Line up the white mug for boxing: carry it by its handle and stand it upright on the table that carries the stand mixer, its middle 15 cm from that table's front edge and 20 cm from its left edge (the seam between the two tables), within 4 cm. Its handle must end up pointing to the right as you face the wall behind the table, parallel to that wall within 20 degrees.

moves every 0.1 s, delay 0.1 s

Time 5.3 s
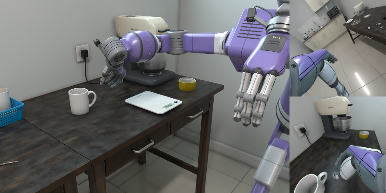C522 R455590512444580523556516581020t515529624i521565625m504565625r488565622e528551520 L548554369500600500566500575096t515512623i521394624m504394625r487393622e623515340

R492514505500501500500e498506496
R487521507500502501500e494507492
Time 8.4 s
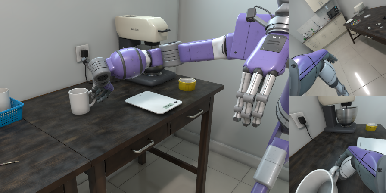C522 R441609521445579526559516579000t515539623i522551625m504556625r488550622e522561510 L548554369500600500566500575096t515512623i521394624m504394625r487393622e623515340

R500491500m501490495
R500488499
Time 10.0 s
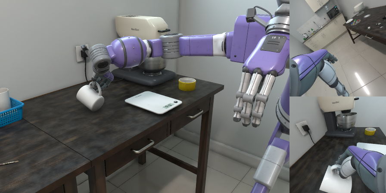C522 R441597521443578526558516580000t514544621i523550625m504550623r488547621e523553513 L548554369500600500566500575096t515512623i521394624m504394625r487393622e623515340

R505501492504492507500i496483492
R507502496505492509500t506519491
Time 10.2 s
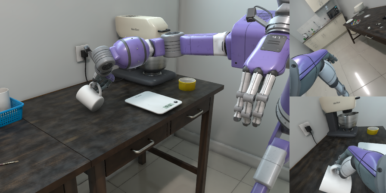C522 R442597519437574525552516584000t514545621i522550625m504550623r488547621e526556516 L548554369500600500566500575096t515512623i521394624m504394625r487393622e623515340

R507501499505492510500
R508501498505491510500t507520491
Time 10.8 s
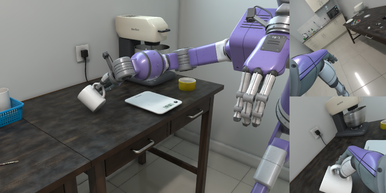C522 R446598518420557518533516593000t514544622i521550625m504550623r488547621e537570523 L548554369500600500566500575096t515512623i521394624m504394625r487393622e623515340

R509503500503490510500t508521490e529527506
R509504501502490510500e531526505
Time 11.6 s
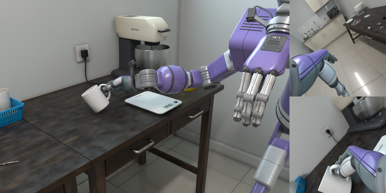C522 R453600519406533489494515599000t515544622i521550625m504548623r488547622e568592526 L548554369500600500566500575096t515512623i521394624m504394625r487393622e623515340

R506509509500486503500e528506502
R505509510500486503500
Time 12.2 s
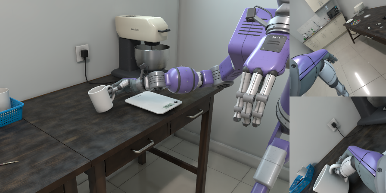C522 R456604524411528464467515593000t514544622i520550625m504548623r488547622e580590529 L548554369500600500566500575096t515512623i521394624m504394625r487393622e623515340

R507509507499495502500i498479490m501495498
R504506504500497501500i498478489
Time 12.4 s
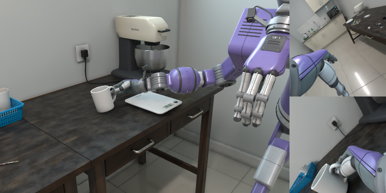C522 R458607526412525459461515591000t514545622i521550626m504549624r488549622e584590530 L548554369500600500566500575096t515512623i521394624m504394625r487393622e623515340

Rr500497498
Rt510522489
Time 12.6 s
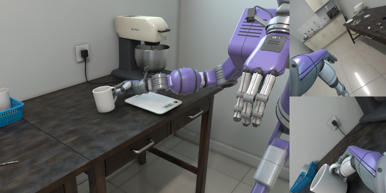C522 R458607526413525458460514591000t514545622i521550625m504548624r488549622e584590530 L548554369500600500566500575096t515512623i521394624m504394625r487393622e623515340

hold
Rt511522489
R501502501500501498500t506512495i499488495m500497499r501498499
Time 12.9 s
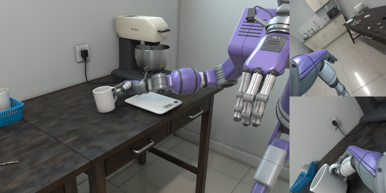C522 R458607526413525458460514591000t514545622i521550625m504549624r487549622e584590530 L548554369500600500566500575096t515512623i521394624m504394625r487393622e623515340

R503503503500502497500t501501500i500499500m500499500r500499500
R506503503500503495500t500499500i499501500m500501500r500501500
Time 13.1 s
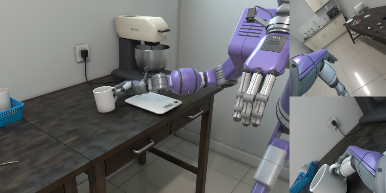C522 R459608526413525459461515591000t514545622i522549625m504549624r487549622e584590530 L548554369500600500566500575096t515512623i521394624m504394625r487393622e623515340

R508502502500505492500t500498500i498501500m500502500r500501499
R508501500501508490500t500498500i499502500m500502500r500502499
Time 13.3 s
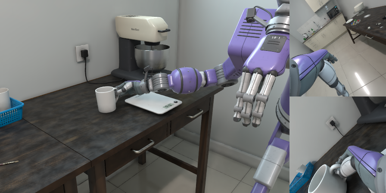C522 R460609527412529461464516592000t514543622i521551626m504549625r487552623e585589531 L548554369500600500566500575096t515512623i521394624m504394625r487393622e623515340

R507500499501510488500t501498500i500505501m500503500r500501499e492488508
R507500499500511487500t502491501i500512501m500510501r501510499e488486508
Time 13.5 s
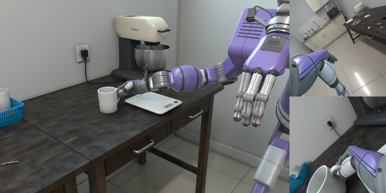C522 R462609527413536467472518594000t513541622i521550625m504551625r487554623e585588532 L548554369500600500566500575096t515512623i521394624m504394625r487393622e623515340

R506499499501512486500t503482501i500517500m500513500r501514499
R505498500501512485500t503478501i500516500m500515500r500517498
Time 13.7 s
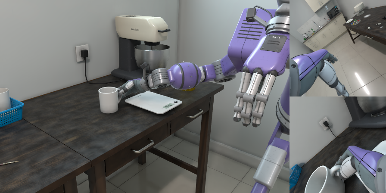C522 R463610528414544474482520596003t514537623i521555627m504556625r487558622e582585534 L548553369500600500566500575096t515512623i521394624m504394625r487393622e623515340

R503498499500512484500t502479501i500510499m500510500r500509499
R502498499500512484500t502483501r500503500
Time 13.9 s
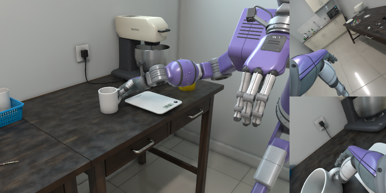C522 R465610528417553482493521598025t515525623i521566626m504565625r487569621e578583534 L548554369500600500566500575096t515512623i521394624m504394625r487393622e623515340

R501498499501513484500r500499500
R500499499501513485500
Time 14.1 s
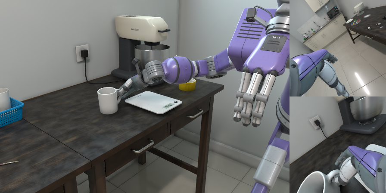C522 R466610528423563490504521598036t516516624i521568625m504568625r487570622e573581535 L548554369500600500566500575096t515512623i521394624m504394625r487393622e623515340

R499499498501512486500t500498500r500499500e466488496
R499499498500511487500t499501500
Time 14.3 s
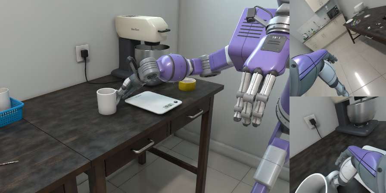C522 R466610528431572499518519597040t517513624i521568625m504568625r487569621e563578534 L548554369500600500566500575096t515512623i521394624m504394625r487393622e623515340

R499500499500510489500t499503500
R499500499500507492500t499505500
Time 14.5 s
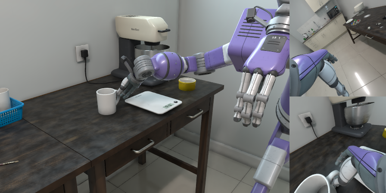C522 R466610528437578504526517595039t515514624i521568625m504568625r487569622e557576532 L548554369500600500566500575096t515512623i521394624m504394625r487393622e623515340

Rt500505501
Rt500506501
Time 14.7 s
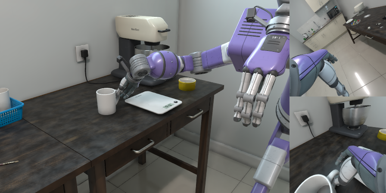C522 R466610528440580505529516594036t515517624i521568625m504568625r487569622e555575532 L548554369500600500566500575096t515512623i521394624m504394625r487393622e623515340

Rt500505500
Rt500504500
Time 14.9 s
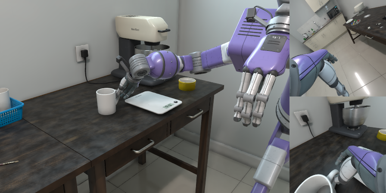C522 R466610528440580505529516594033t515520625i521568625m504568625r487569622e555575532 L548554369500600500566500575096t515512623i521394624m504394625r487393622e623515340

R500500499t500506500i500496500m500496501r500496500
R500499498500499500500t500506500m500496500
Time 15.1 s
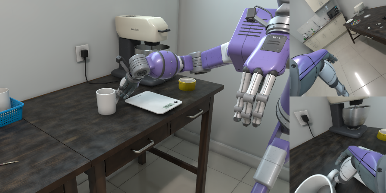C522 R466610528440580505529516594030t515523625i521568625m504568625r487568622e555575532 L548554369500600500566500575096t515512623i521394624m504394625r487393622e623515340

R500499496500498500500t500506500
R499499494500497500500t500507498i500496499m500498499
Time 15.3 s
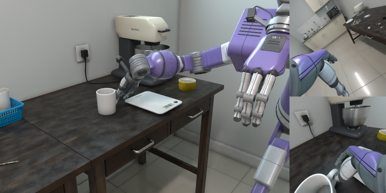C522 R466610527440580504528516595023t515527625i521565625m504565625r487565622e555575532 L548554369500600500566500575096t515512623i521394624m504394625r487393622e623515340

R499499494500497500500t501514496i500493498m500496499
R499499495t500501500i500501500m500500501
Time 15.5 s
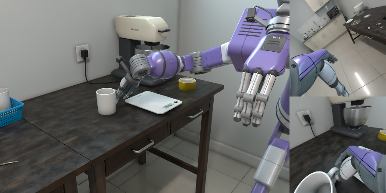C522 R466610526440580503526516595016t515532623i521562625m504564625r487565622e555575532 L548554369500600500566500575096t515512623i521394624m504394625r487393622e623515340

R500499497500498500500m500501501
R500500498t499493502
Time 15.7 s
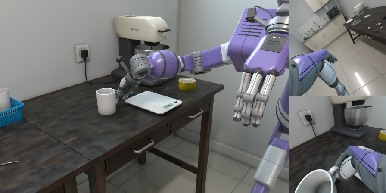C522 R466609525440580503525516595013t515534623i521562625m504563625r487565622e555575532 L548554369500600500566500575096t515512623i521394624m504394625r487393622e623515340

Rt500497501
hold
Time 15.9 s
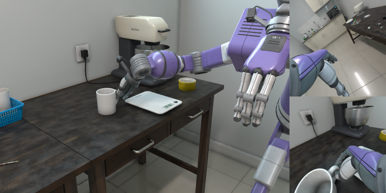C522 R466609525440580502524516596020t515529624i521565625m504564626r487565622e555575532 L548554369500600500566500575096t515512623i521394624m504394625r487393622e623515340

hold
Rt500505500i500495500m500494500r500495500
Rt500506500
Ri500495500m500494500r500495500
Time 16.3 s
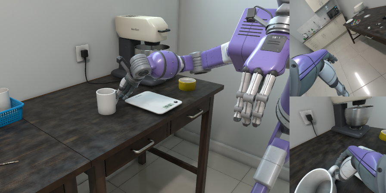C522 R466609525440580502524516596016t515531625i521563625m504562626r487563622e555575532 L548554369500600500566500575096t515512623i521394624m504394625r487393622e623515340

Rt500505500i500495500m500494500r500495500
Rt500505500i500495500m500494500r500495500
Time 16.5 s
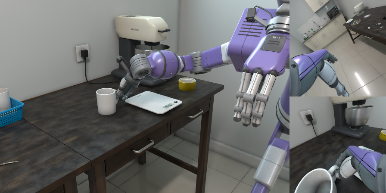C522 R466609525440580502524516596010t515534625i521560625m504559626r487560622e555575532 L548554369500600500566500575096t515512623i521394624m504394625r487393622e623515340

Rt500505500i500499500m500494500r500495500
Rt500502500i500499500m500498499r500494500
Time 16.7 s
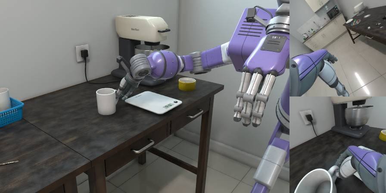C522 R466609525440580502524516596006t515536625i521558626m504556626r487557622e555575532 L548554369500600500566500575096t515512623i521394624m504394625r487393622e623515340

Rt501510496i500494498m501497498r500494500
Rt502519492i499488496m501494496
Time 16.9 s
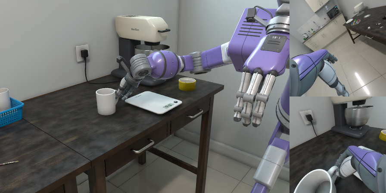C522 R466609525440580502524516596005t515536625i521558626m504555626r487553622e555575532 L548554369500600500566500575096t515512623i521394624m504394625r487393622e623515340

Ri499490496m501494497
Rt502519493i499489496
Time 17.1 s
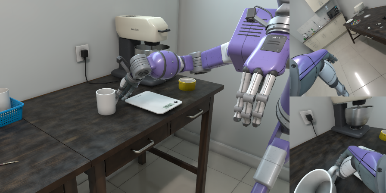C522 R466610525440580502524516596003t516538624i521557626m504555626r487551622e555575532 L548554369500600500566500575096t515512623i521394624m504394625r487393622e623515340

Rt502519493m500493497
Rt502519492i500488495
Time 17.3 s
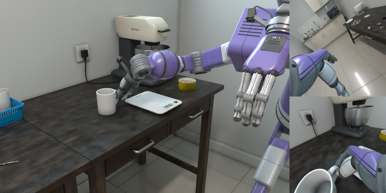C522 R466610525440580502524516596002t516538624i520557625m504555626r487550622e555575532 L548554369500600500566500575096t515512623i521394624m504394625r487393622e623515340

hold
Rt502522490i499486494m501492496
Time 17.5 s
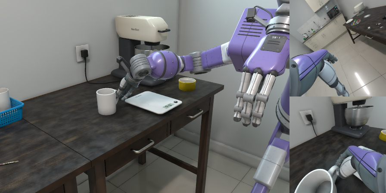C522 R466610525440580502524516596002t515539624i521557625m504555626r487550622e555575532 L548554369500600500566500575096t515512623i521394624m504394625r487393622e623515340

R500499500t503526488i499484493m501491495
R500497500m501490495
R500495500t504529485i499482492
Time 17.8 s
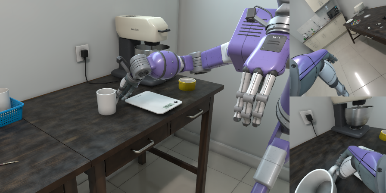C522 R466609525440580502524516596001t515539624i522556625m504555625r487550622e555575532 L548554369500600500566500575096t515512623i521394624m504394625r487393622e623515340

R500494500t504529485m501488494
R500492500i496485493
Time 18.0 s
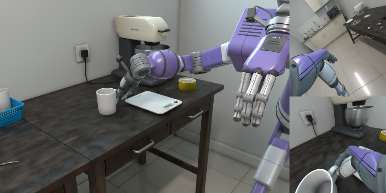C522 R466609525440580502524516596000t515540623i523554625m504555626r487550622e555575532 L548554369500600500566500575096t515512623i521394624m504394625r487393622e623515340

R500489500i496488494m501486493
R500487499
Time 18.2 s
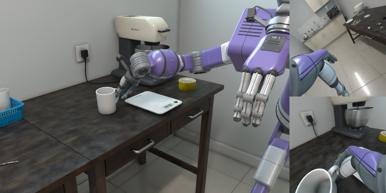C522 R466607525440580502524515596000t515541623i524553624m504556626r487550622e555575532 L548554369500600500566500575096t515512623i521394624m504394625r487393622e623515340

R500485500
R500488500
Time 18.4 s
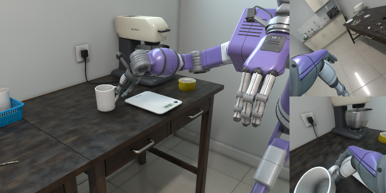C522 R466605525440580502524515596000t515541623i523554624m503556625r487550622e554574532 L548554369500600500566500575096t515512623i521394624m504394625r487393622e623515340

R501493500
Rt505527486i497486493e500497501
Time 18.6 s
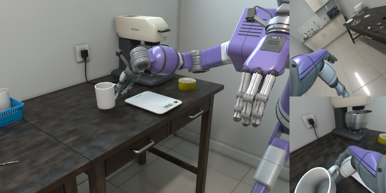C522 R466602525440580502524515596000t515541623i523553624m502556625r487550622e554574532 L548554369500600500566500575096t515512623i521394624m504394625r487393622e623515340

hold
hold
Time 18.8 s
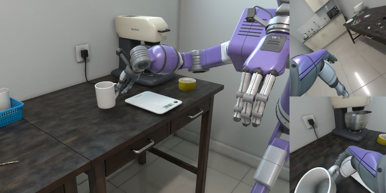C522 R466602525440580502524515596000t515541623i523553624m503556625r487550622e554574532 L548554369500600500566500575096t515512623i521394624m504394625r487393622e623515340

R501500490499500501500
R503500478
